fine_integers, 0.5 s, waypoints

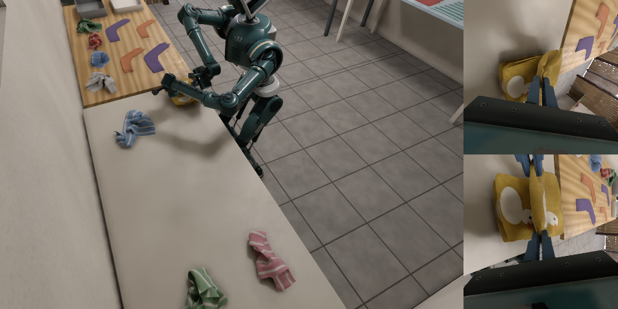R 357 12 958, 31 -61 -73, 12 -73 67, 6. L 476 14 959, -19 -65 -74, -9 -73 67, 7. Base. Camera 715 1239 1879, -28 -58 -77, -91 42 1
35721,1211,95771,23936,2896,3319,644,47650,1421,95908,23966,-1952,-1823,691,0,0,0

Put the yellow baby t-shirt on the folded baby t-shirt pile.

35672,2963,94294,24040,2821,3259,456,47614,3047,94423,23959,-2124,-1789,443,40,13,0
